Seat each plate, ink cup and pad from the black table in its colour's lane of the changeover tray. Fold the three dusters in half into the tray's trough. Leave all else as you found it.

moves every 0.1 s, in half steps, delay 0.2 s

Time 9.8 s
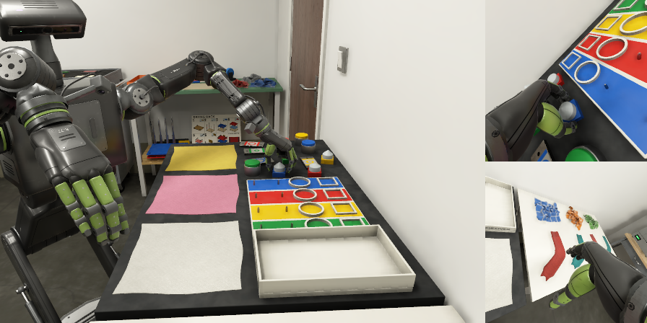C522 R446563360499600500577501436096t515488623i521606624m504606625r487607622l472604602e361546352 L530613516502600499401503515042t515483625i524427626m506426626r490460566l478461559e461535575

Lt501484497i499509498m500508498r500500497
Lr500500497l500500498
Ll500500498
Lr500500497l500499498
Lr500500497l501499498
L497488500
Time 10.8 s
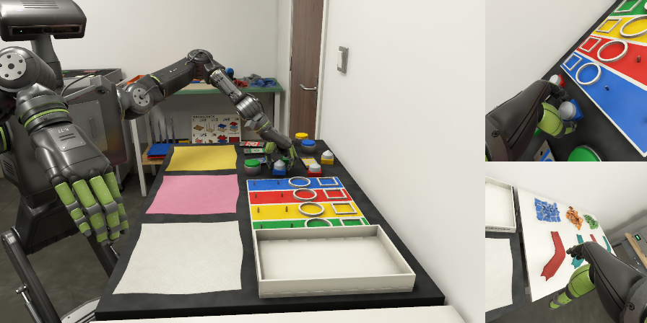C522 R446563360499600500577501436096t515488623i521606624m504606625r487607622l472604602e361546352 L530609516502600499401503515039t515481624i523428625m507427625r490459557l479459552e460533576

L507448493
L520460486500496500500
L533474477502494499500i500508499r500498499l500500499
L541486471502492499500
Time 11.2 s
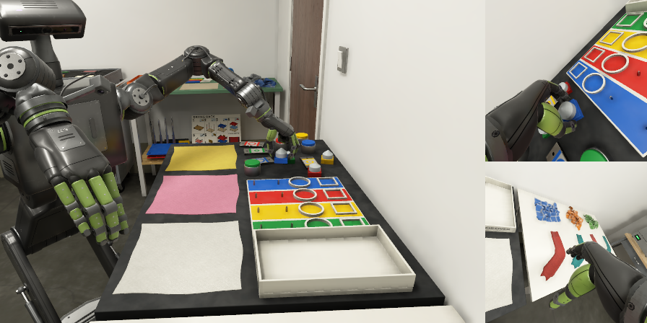C522 R446563360499600500577501436096t515488623i521606624m504606625r487607622l472604602e361546352 L532599515503600499401503515038t515481624i523428625m507427625r490458557l478458551e458531576

L546494468500492500500
L548496468500492500500
L548498468500490500500e549658441
L549498465502490499500e546614423
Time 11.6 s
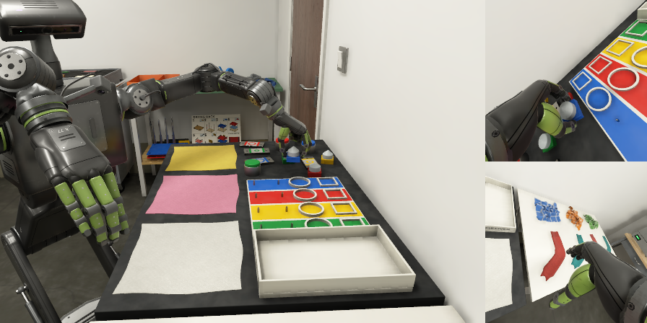C522 R446563360499600500577501436096t515488623i521606624m504606625r487607622l472604602e361546352 L543597508502600500400502509038t515481624i524428626m507427625r490457556l478458551e470557570

L551494461502492496500
L550494460500492497500
L549494462502490499500
L547498466502490499500
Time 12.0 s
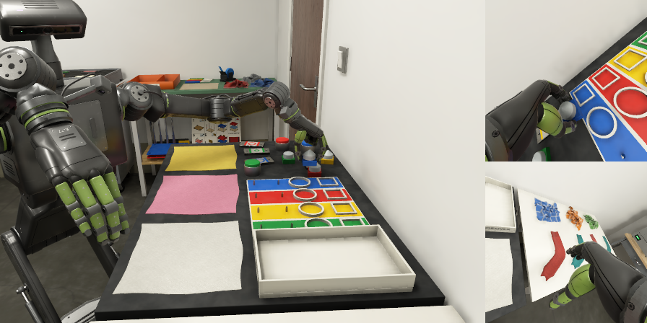C522 R446563360499600500577501436096t515488623i521606624m504606625r487607622l472604602e361546352 L555597500502600500400502501038t515481624i524428626m507427625r490457556l478458551e479575554

L542506470500492497500
L531518478500494497500
L516530488
L507536495
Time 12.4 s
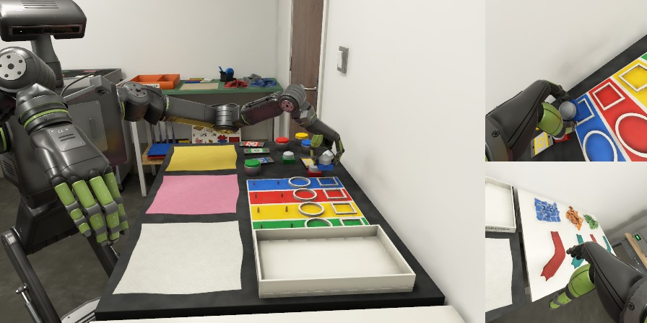C522 R446563360499600500577501436096t515488623i521606624m504606625r487607622l472604602e361546352 L564599494502600501400502495038t515481624i524428626m507427625r490457556l478458551e485578541

L500532500
L497520500t502485497
L497506500
hold
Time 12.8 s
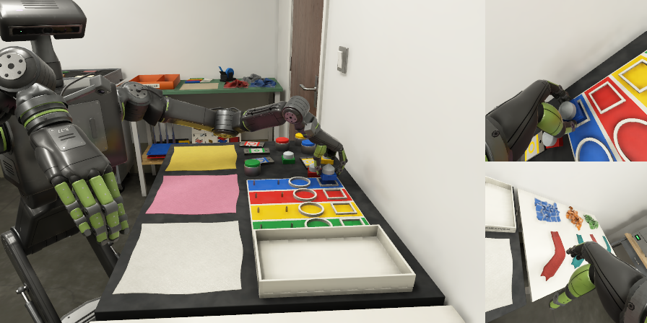C522 R446563361499600500577501436096t515488623i521606624m504606625r487607622l472604602e361546352 L566607494502600501400502495038t515481624i524428626m507427625r490457556l478458551e484581541

hold
hold
L496500501
L496502501500498500500
L497504500
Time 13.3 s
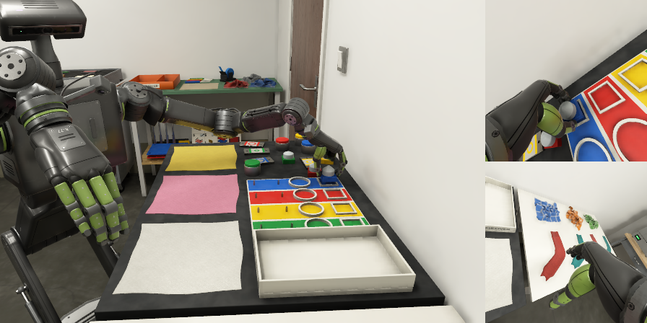C522 R446563360499600500577501436096t515488623i521606624m504606625r487607622l472604602e361546352 L565607494503600501400503495038t516481624i524428626m507427625r490457556l478458551e484581541

L497504500
L497504500
L497502500
L497504500
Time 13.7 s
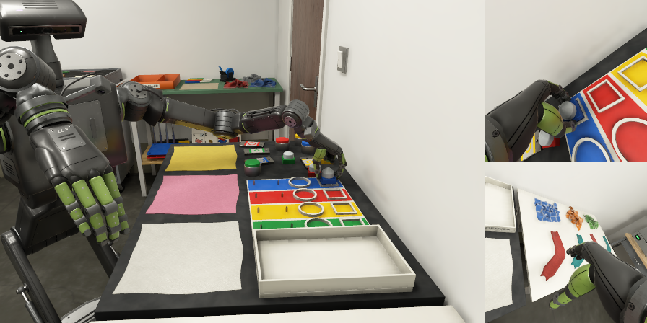C522 R446563360499600500577501436096t515488623i521606624m504606625r487607622l472604602e361546352 L565609494502600501400502494038t516481624i524428626m507427625r490457556l478458551e484582541

L497504500
L497504500
L497504500
hold
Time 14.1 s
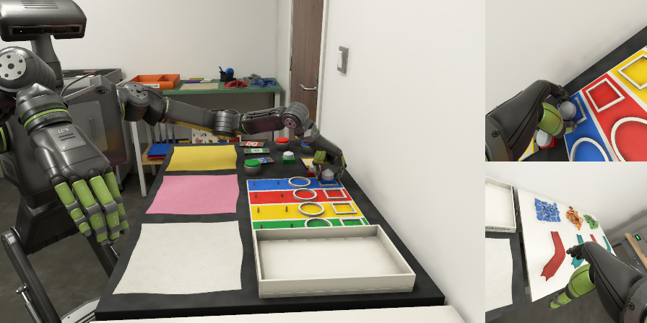C522 R446563360499600500577501436096t515488623i521606624m504606625r487607622l472604602e361546352 L565610494502600501400502494038t516481624i524428626m507427625r490457556l478458551e483582541

L497496500
hold
hold
hold
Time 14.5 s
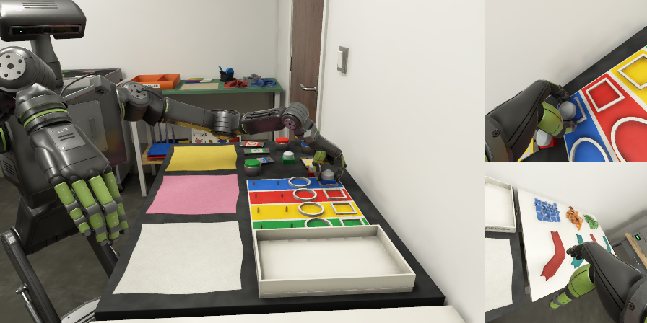C522 R446563360499600500577501436096t515488623i521606624m504606625r487607622l472604602e361546352 L565610494502600501400502494038t516481624i524428626m507427625r490457556l478458551e483582541

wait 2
Lt501491499i499505499m499504499
Lt500498500i500501500m500501500
Lt500502500i500498500m500498500
Lt500504500i500496500m500496500
Lt500507500i500491500m500492500r500501501l500501501
Lt500510500i500489500m500490500r500501502
Lt500506500i500492500r500502506l501502505
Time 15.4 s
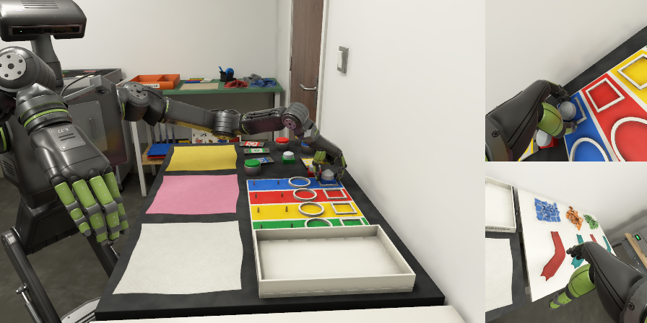C522 R446563360499600500577501436096t515488623i521606624m504606625r487607622l472604602e361546352 L565610494502600501400502494045t515484624i524425626m506424625r490457556l478458551e483582541

Lm500496500r500501504l501501504
Lm500499500r500502507l501501506
Lr500501505
Ll500501504
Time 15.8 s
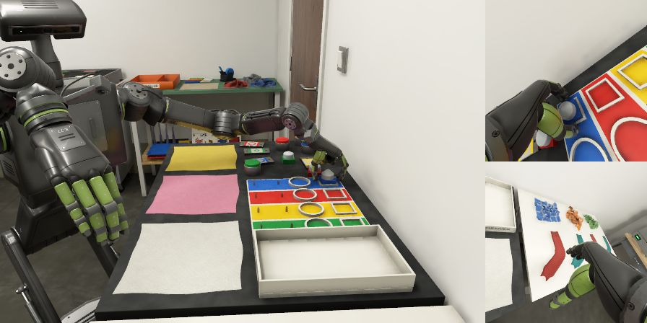C522 R446563360499600500577501436096t515488623i521606624m504606625r487607622l472604602e361546352 L565610494502600501400502494061t515491624i524415626m507415625r490459561l478460555e483582541

Lr500500502l500500502
Ll500500501
hold
L497494500
L497486500
L497474500
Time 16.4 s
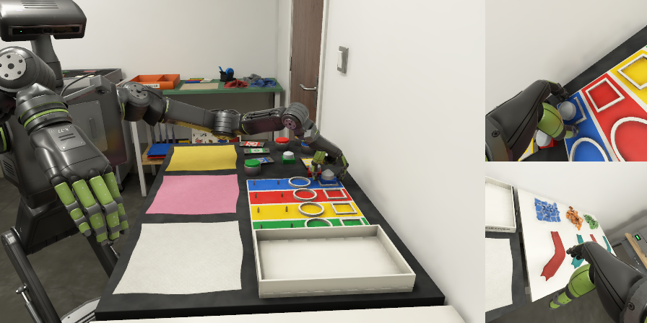C522 R446563360499600500577501436096t515488623i521606624m504606625r487607622l472604602e361546352 L565610494502600501400502494061t515491624i524415626m507415625r490460566l478461559e483582541

L497464500
L497460500
L497458500
L497462500
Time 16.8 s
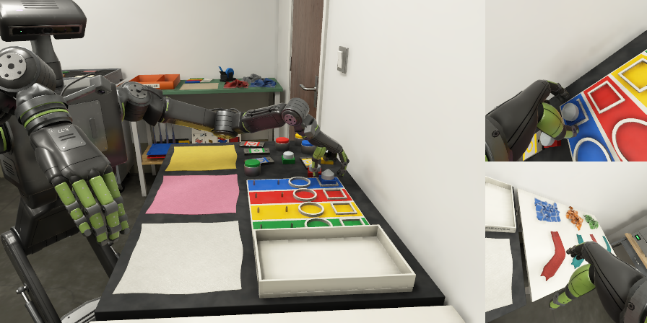C522 R446563360499600500577501436096t515488623i521606624m504606625r487607622l472604602e361546352 L565605493503600501400503494061t515491624i524415626m507415625r490460566l478461559e484580540

L497472500
L497482500
L497490500
hold
